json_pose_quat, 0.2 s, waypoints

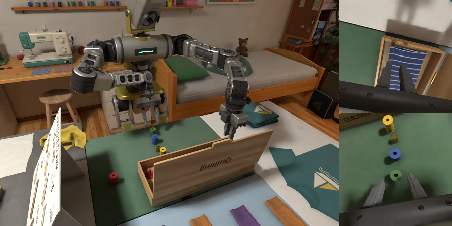R 327 -49 75, 45 1 -89, 1 -100 0, 48. L 582 200 112, 0 0 -100, 100 1 0, 17. Base. Camera 1121 -311 648, -77 34 -53, 39 92 3
{"right": {"position": [0.327, -0.049, 0.075], "rotation": [0.002, -0.972, -0.004, -0.233], "gripper": 0.048}, "left": {"position": [0.582, 0.200, 0.112], "rotation": [0.001, -0.705, -0.709, -0.002], "gripper": 0.017}, "base": [0.000, 0.000, 0.000]}

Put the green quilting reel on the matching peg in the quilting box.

{"right": {"position": [0.326, -0.050, 0.075], "rotation": [0.002, -0.973, -0.003, -0.232]}, "left": {"position": [0.582, 0.200, 0.111]}}
